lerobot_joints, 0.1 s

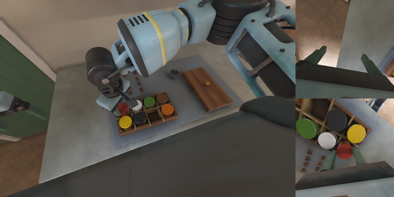R joints 134 10 -105 105 -82 75 48, 420 15 80, 0 -1 -100, -70 71 -1, 48. L joints -3 134 20 116 116 -56 39, 455 337 119, -1 0 -100, 0 -100 0, 110. Torso joints 335. Base. Head -19 58. Camera 203 -22 461, 50 -17 -85, -32 -95 0
{"right_j1.pos": 133.7, "right_j2.pos": 9.9, "right_j3.pos": -105.5, "right_j4.pos": 105.2, "right_j5.pos": -81.9, "right_j6.pos": 74.8, "right_j7.pos": 48.1, "right_grip.pos": 43, "left_j1.pos": -3.1, "left_j2.pos": 134.3, "left_j3.pos": 19.8, "left_j4.pos": 116.1, "left_j5.pos": 116.4, "left_j6.pos": -56.4, "left_j7.pos": 39.3, "left_grip.pos": 100, "t1.pos": 335.4, "forward.pos": 0.0, "left.pos": 0.0, "turn_left.pos": 0.0, "pan.pos": -18.9, "tilt.pos": 58.2}

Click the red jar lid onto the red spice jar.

{"right_j1.pos": 132.7, "right_j2.pos": 9.8, "right_j3.pos": -106.2, "right_j4.pos": 105.0, "right_j5.pos": -83.0, "right_j6.pos": 74.2, "right_j7.pos": 48.3, "right_grip.pos": 34, "left_j1.pos": -3.1, "left_j2.pos": 134.3, "left_j3.pos": 19.8, "left_j4.pos": 116.1, "left_j5.pos": 116.4, "left_j6.pos": -56.4, "left_j7.pos": 39.2, "left_grip.pos": 100, "t1.pos": 335.5, "forward.pos": -0.1, "left.pos": -0.2, "turn_left.pos": 0.0, "pan.pos": -18.9, "tilt.pos": 58.1}
